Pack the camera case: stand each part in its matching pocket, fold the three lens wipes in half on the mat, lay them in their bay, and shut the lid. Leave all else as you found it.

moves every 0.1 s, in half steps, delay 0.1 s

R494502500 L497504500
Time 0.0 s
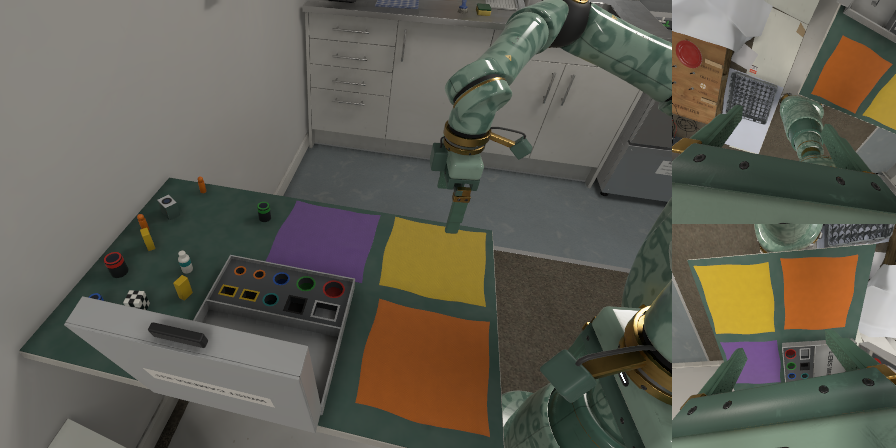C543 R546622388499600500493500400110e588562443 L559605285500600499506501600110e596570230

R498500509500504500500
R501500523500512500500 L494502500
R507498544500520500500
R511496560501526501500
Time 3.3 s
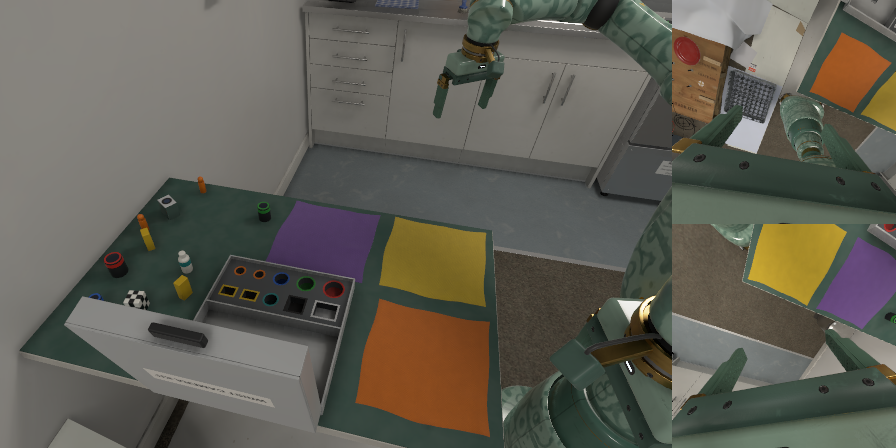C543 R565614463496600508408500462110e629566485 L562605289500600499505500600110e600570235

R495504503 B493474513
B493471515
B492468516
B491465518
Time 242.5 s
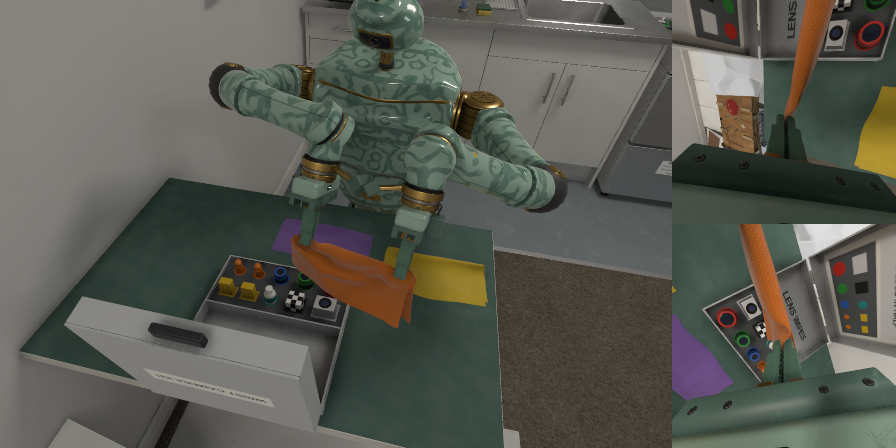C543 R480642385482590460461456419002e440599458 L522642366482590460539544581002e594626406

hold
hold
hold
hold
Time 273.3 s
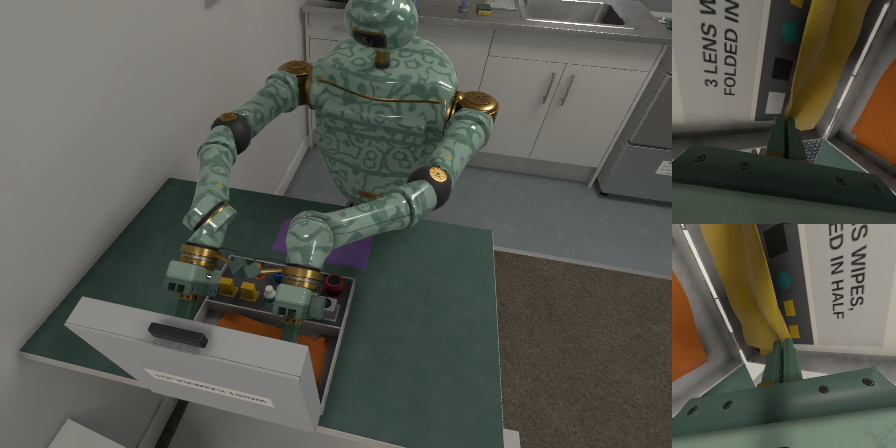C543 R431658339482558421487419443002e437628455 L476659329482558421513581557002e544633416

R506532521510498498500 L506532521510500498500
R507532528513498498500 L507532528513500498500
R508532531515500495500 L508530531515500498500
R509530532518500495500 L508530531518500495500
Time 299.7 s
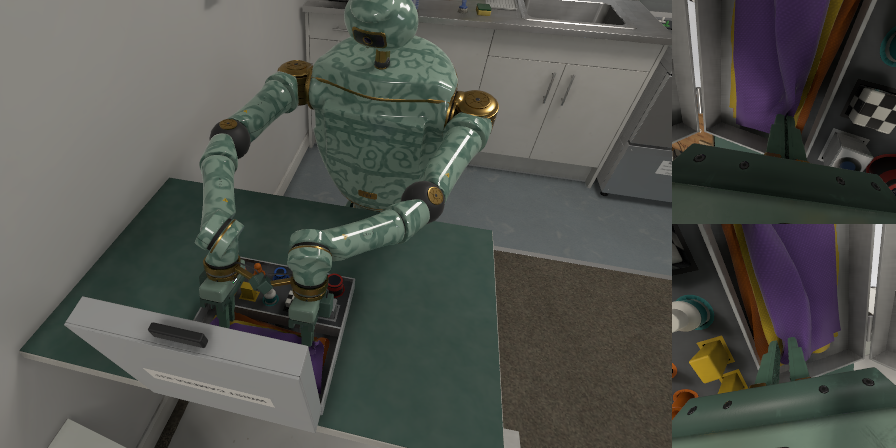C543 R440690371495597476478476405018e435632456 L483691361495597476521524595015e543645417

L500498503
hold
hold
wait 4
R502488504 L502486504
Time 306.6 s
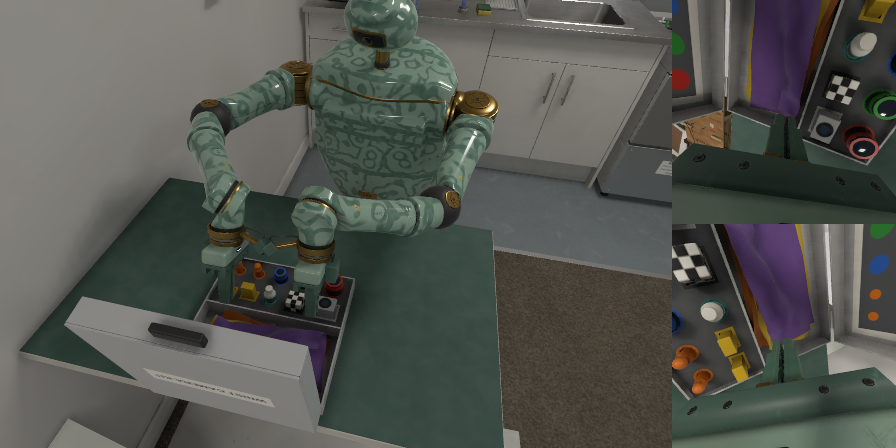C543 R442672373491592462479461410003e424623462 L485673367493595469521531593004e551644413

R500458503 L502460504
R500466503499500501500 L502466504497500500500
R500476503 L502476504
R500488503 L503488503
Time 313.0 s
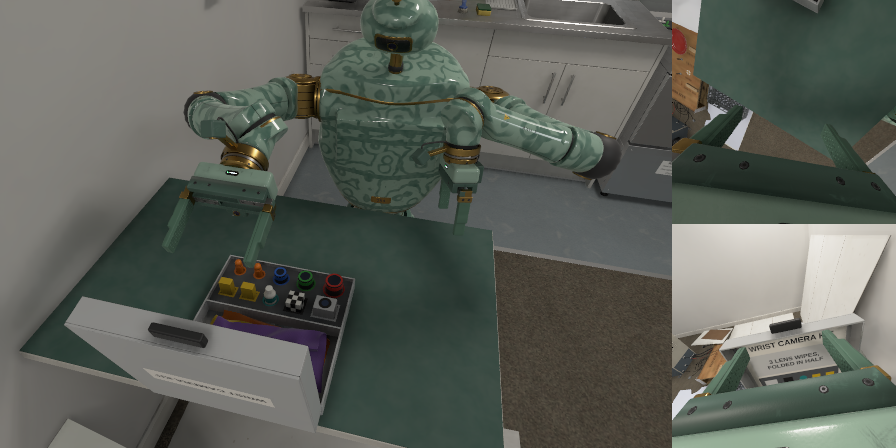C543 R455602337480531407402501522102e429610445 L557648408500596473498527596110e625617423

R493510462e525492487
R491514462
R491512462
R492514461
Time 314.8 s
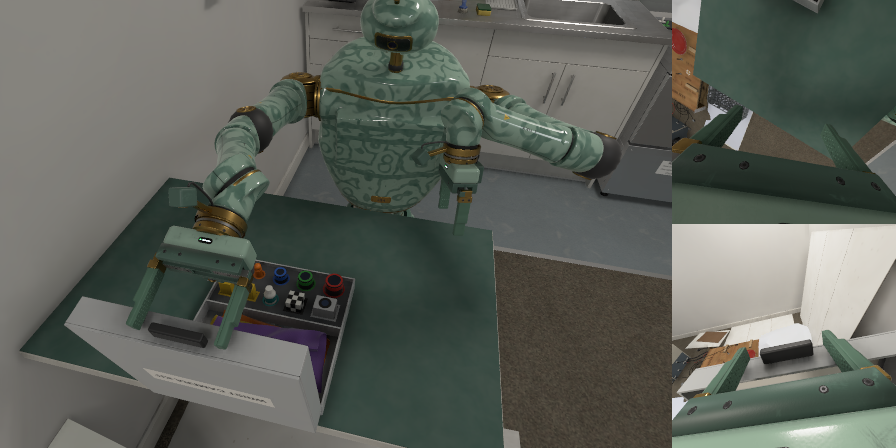C543 R450609313479531407402500522102e453612433 L556648408500596473498527596110e625617423

R499502499500500500493
R500502500500500500493
R500500500499500501493
R501500501499500501494
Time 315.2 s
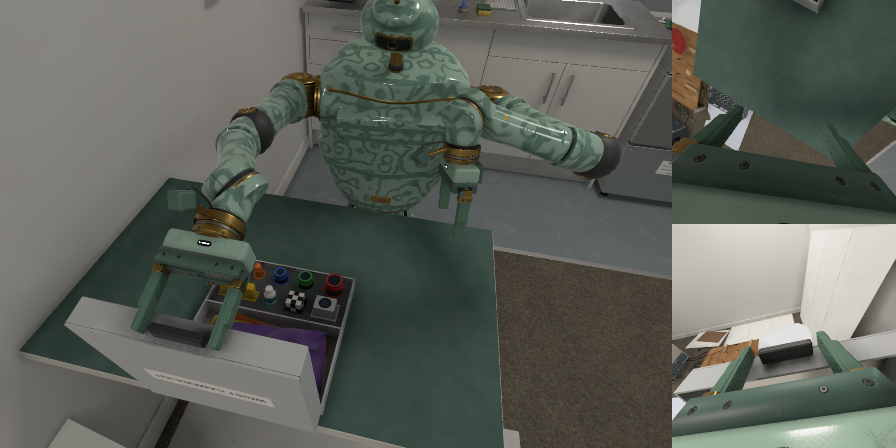C543 R449610313479531407402500522083e454613433 L557648407500596473498527596110e625617423

R501498501500500500500
hold
hold
hold
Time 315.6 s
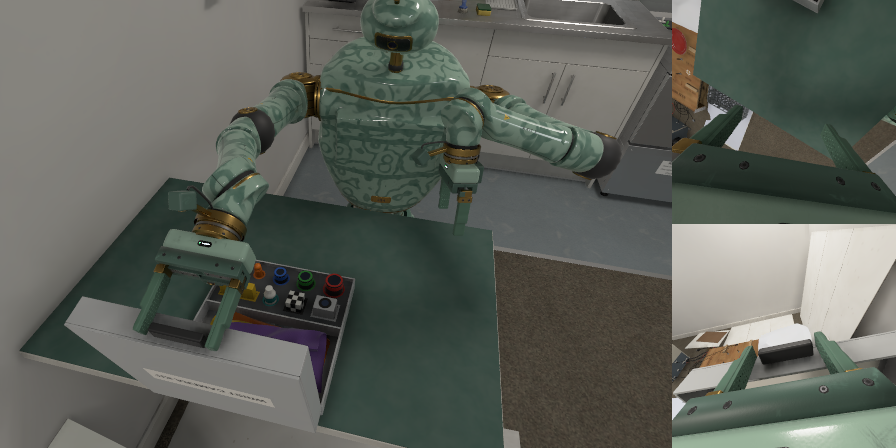C543 R450610312479531407402500522082e454613433 L557648408500596473498527596110e625617423

hold
R500498503500500500493
hold
R499498501500500500493
hold
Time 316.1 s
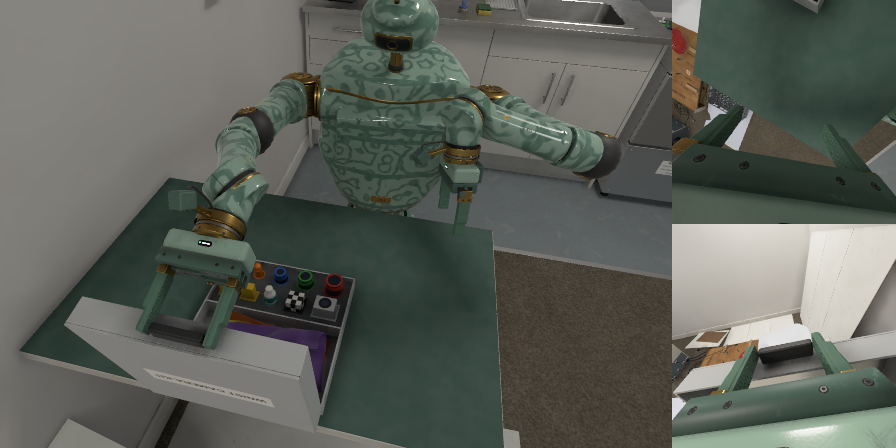C543 R449610313479531407403500522070e454613433 L556648408500596473498527596110e625617423

R501498501500500500493
hold
hold
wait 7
R505498507
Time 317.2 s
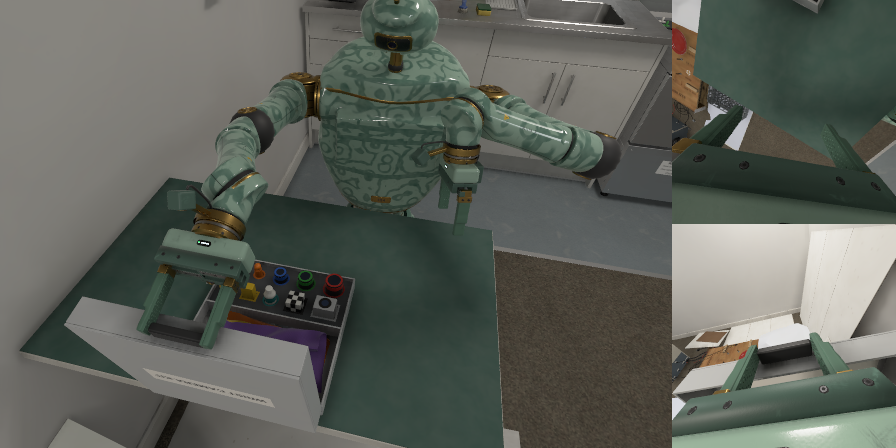C543 R449610313479531407403500522070e454613433 L556648408500596473498527596110e625617423

R508496515503500500500
R510494528506500500500
R512494535506498500500
R514494536506498500500
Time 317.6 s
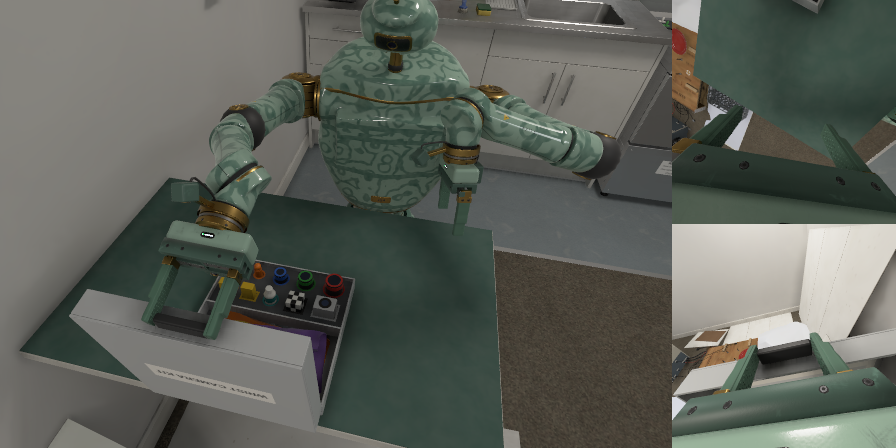C543 R450609316478533408403501523070e449612435 L556648407500596473498527596110e625617423

R514496536508498499500
R512496538508498499500
R512496538507498501500
R512498538507498501500
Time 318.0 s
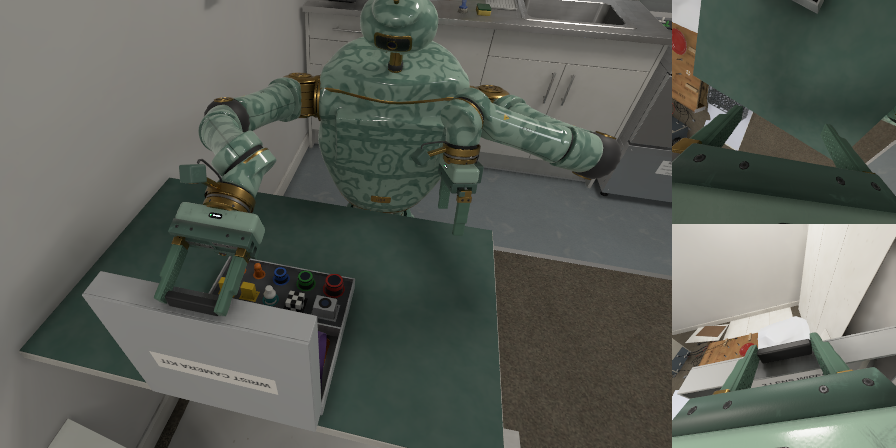C543 R452608324479536409403501523070e441610438 L556648408500596473498527596110e625617423

R514498536507498501500
R514498536507500501500
R512500538508500499500
R514500539508498499500
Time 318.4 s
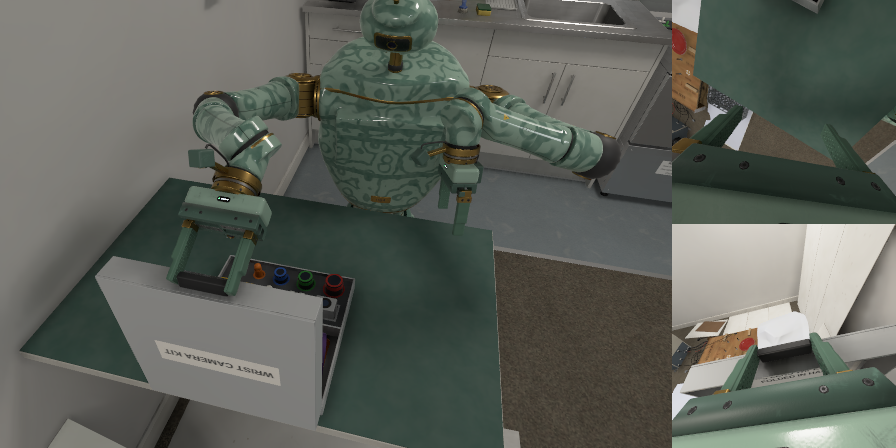C543 R453608331479540411403501523070e435608442 L556648407500596473498527596110e625617423

R512500538507498501500
R514502536507500501500
R514502536508500499500
R514504539508500499500
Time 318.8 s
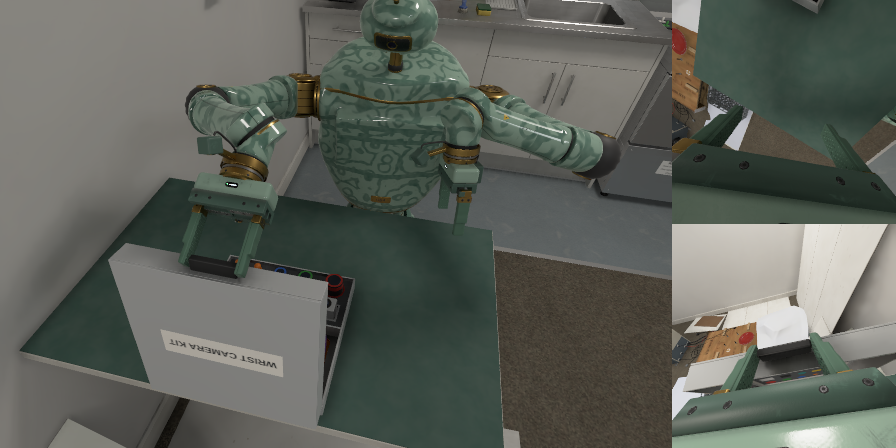C543 R455608339480544412403501523070e430606445 L556648408500596473498527596110e625617423

R514504536507498501500
R512504529507498501500
R510502522
hold
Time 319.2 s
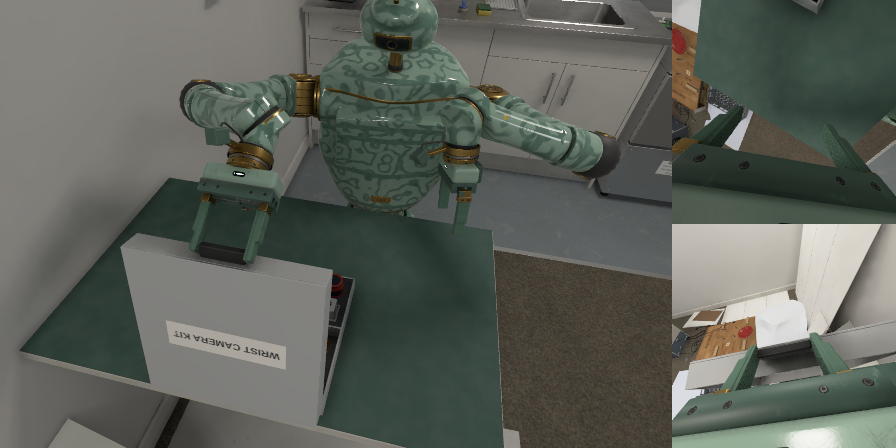C543 R457609346481547414403501522070e427605448 L556648408500596473498527596110e625617423

R506498505
hold
hold
R508500512504500501500
R510502522506498502500
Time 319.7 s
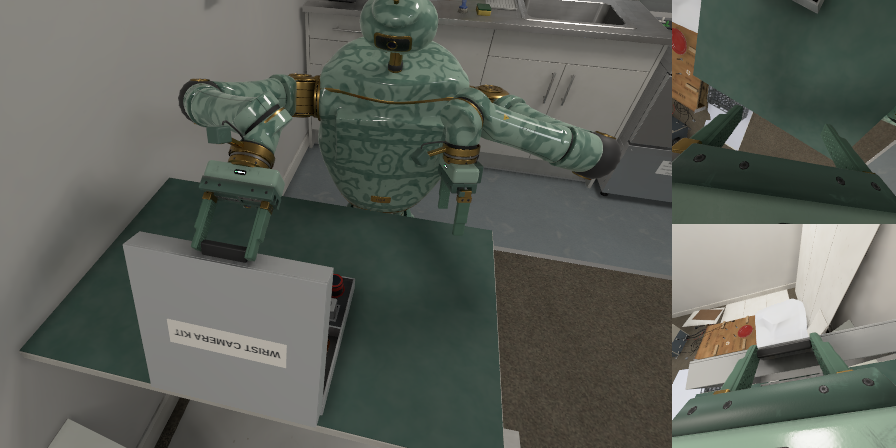C543 R457610346481548414403501522070e426605449 L556648407500596473498527596110e625617423

R511504533509498502500
R514506542509498502500
R514508544509498502500
R514508544509498502500
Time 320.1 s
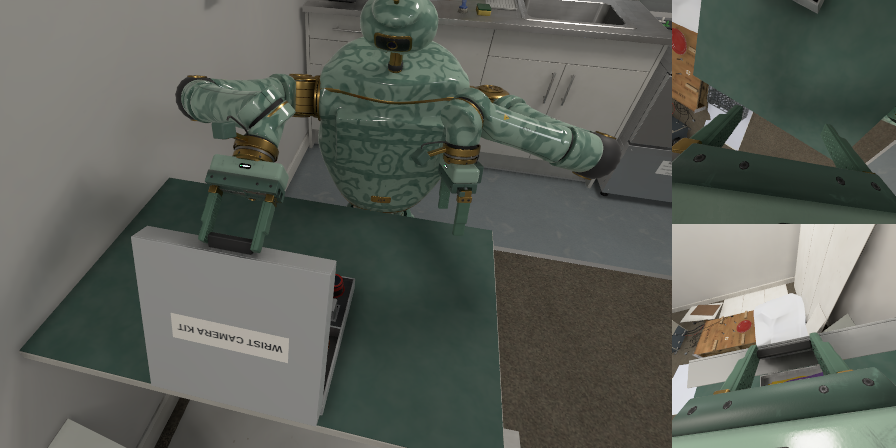C543 R458611352481551416403501523070e424604451 L556648407500596473498527596110e625617423

R514510544510498501500
R513512546510498501500
R513512546509498502500
R514514544509498502500e488486519
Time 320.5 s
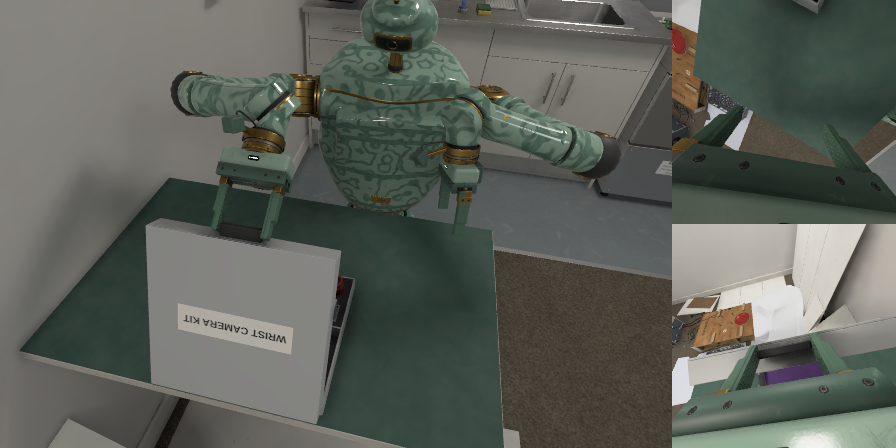C543 R460614361482556419403501523070e421603455 L556648407500596473498527596110e625617423

R513514543510498501500e491488516
R513516543510498501500
R513516543509498502500
R513518543509498502500
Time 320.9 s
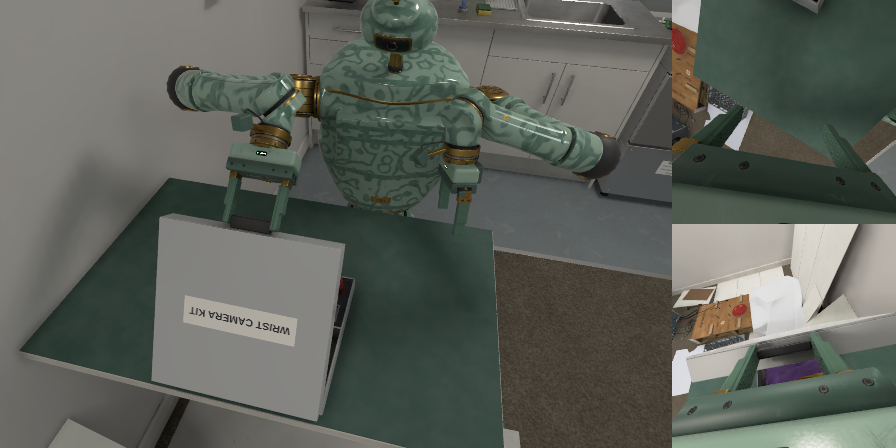C543 R462618370482561422403501523070e418602458 L556648407500596473498527596110e625617423

R511518542509498502500
R511520542507498501500
R510522541508500499500
R510522541508500499500
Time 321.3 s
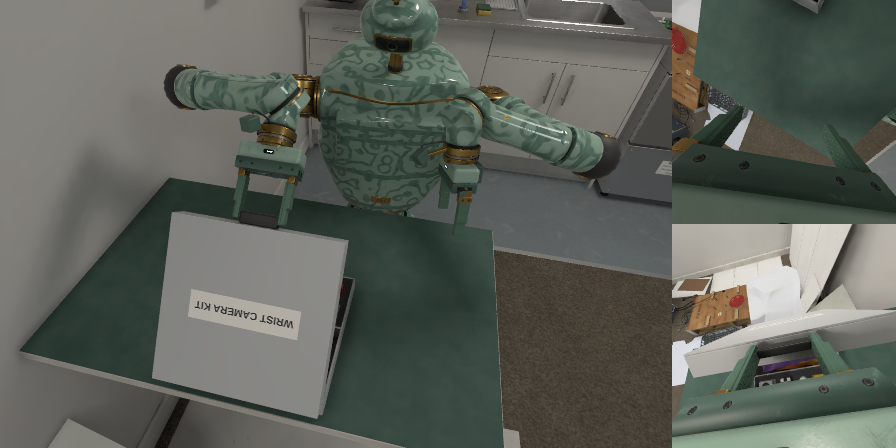C543 R464623378483565425402500522070e416603461 L556648407500596473498527596110e625617423

R509524538507500501500
R509526538507498501500
R508526536508500499500
R506528535508500499500
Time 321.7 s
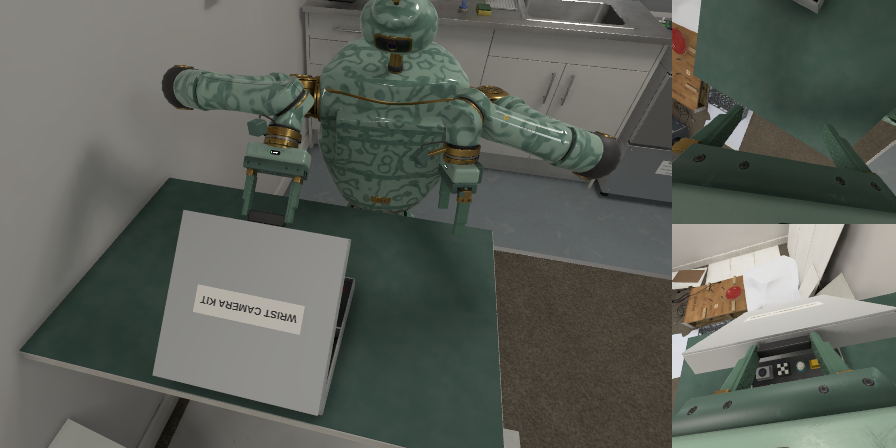C543 R466629386484568429402500522070e414604462 L556648407500596473498527596110e625617423

R506530535508498499500
R506532535510498501500
R506532532510498501500
R505530531509498502500
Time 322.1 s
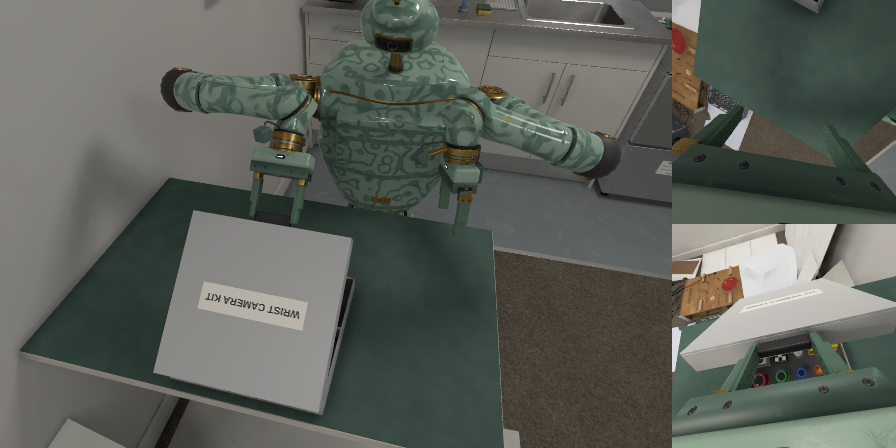C543 R467636393485572433403500523070e412606463 L557648407500596473498527596110e625617423

R504526525507498501500
R504518520506498502500
R501508511
R499500507503498503500
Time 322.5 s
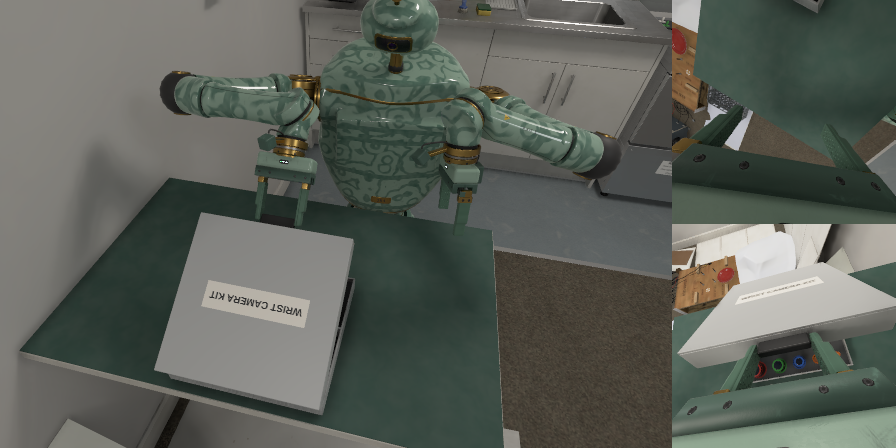C543 R468642398485575436403500523070e411608464 L556648407500596473498527596110e625617423

R499498504
hold
R499498504
R499504507
R499512510503498503500
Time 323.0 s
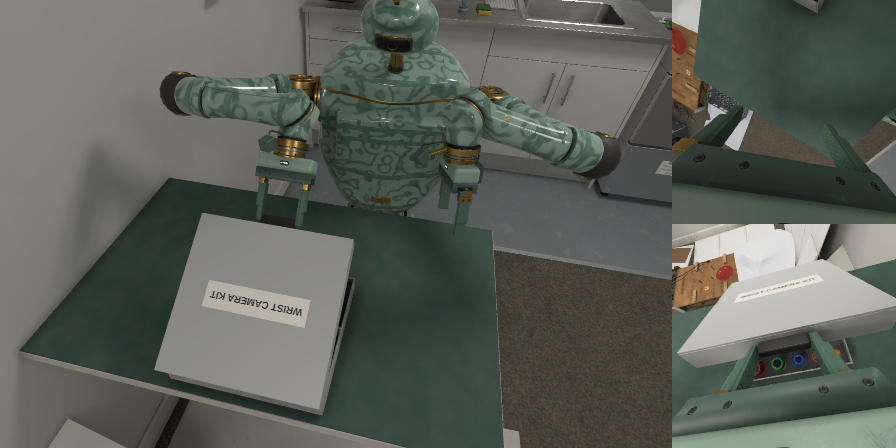C543 R469643398485576436403500523070e411608464 L557648407500596473498527596110e625617423

R500522516506496502500
R500528518506496502500
R501532520507498501500
R500534521507500501500
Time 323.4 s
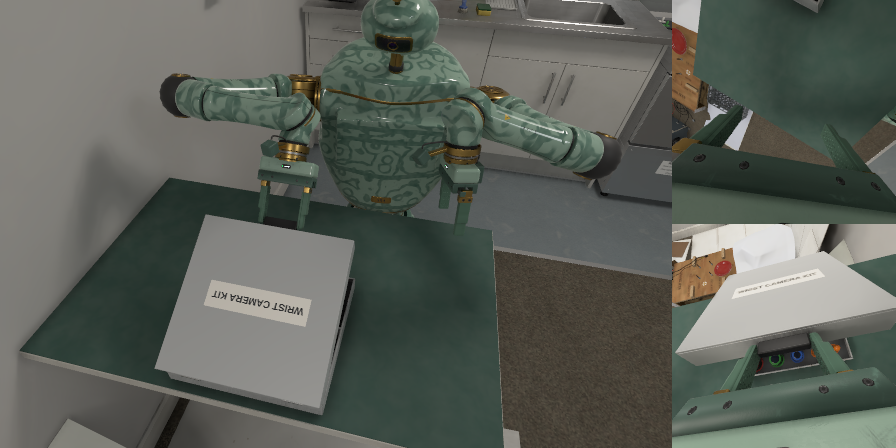C543 R469648401486577438402499521070e410610463 L557648408500596473498527596110e625617423

R500534521507500501500
R500536518507500498500
R500534518507498498500
R500536518508498499500
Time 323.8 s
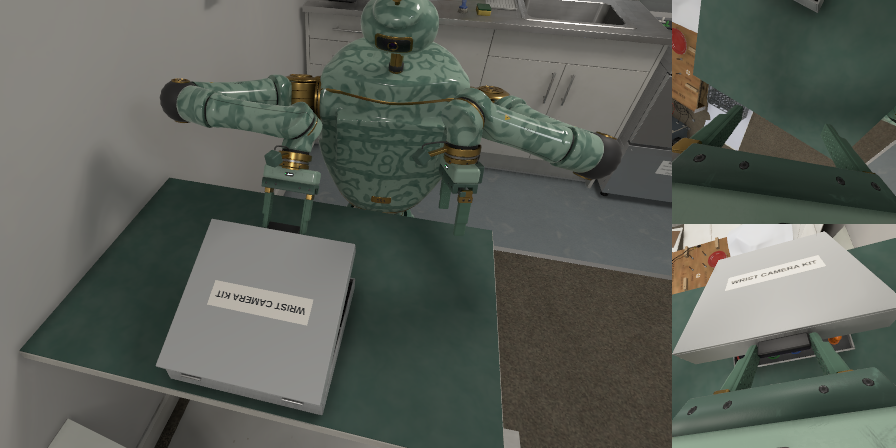C543 R470655405486580441402499522070e410613463 L557648408500596473498527596110e625617423

R498536517508498499500
R498536517507498498500e497510503
R497536516506498500500
R498536514508498499500
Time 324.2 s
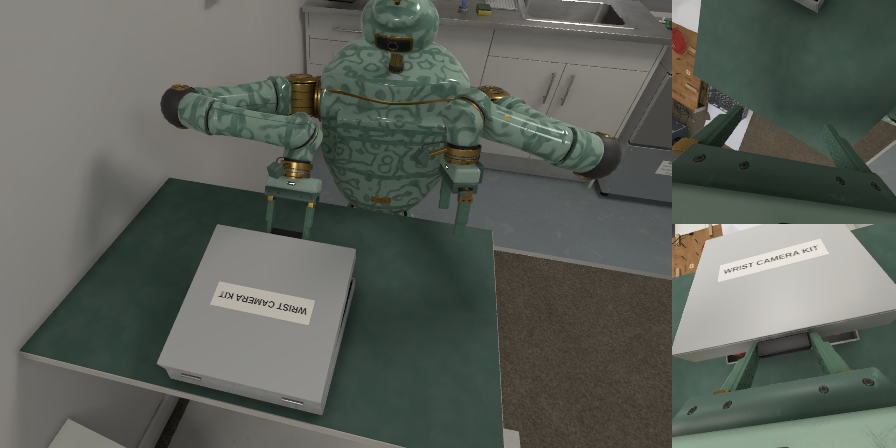C543 R471663408487582445402499522070e410615463 L557648407500596473498527596110e625617423

R498538514508498499500
R497538513507498498500
R497538513507498498500
R495536512508498499500
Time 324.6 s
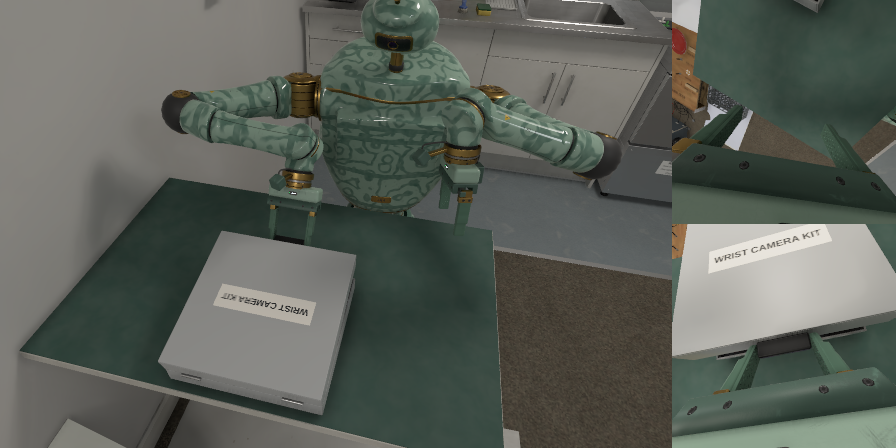C543 R471671410488585448402499522070e409619462 L557648407500596473498527596110e625617423

R496530510508498499500
R495520509
R495510506
R495504506
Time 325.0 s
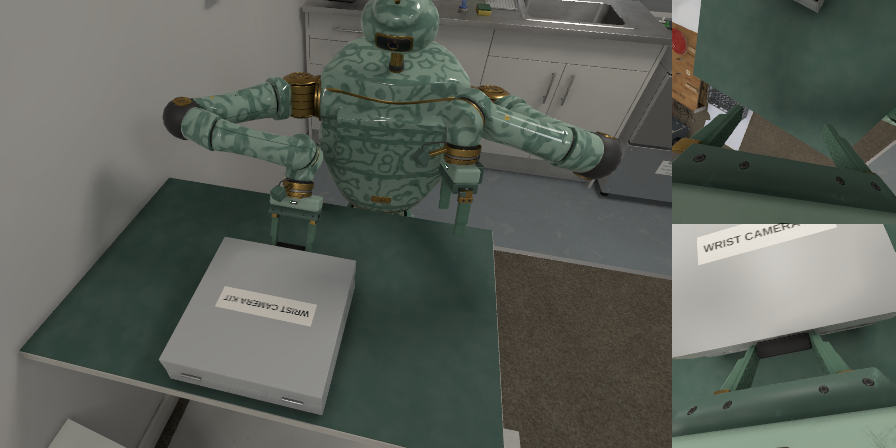C543 R471677411488587451402499522070e410622461 L557648407500596473498527596110e625617423

hold
hold
R493502505503498500500
R493504505
R493506505504498498500
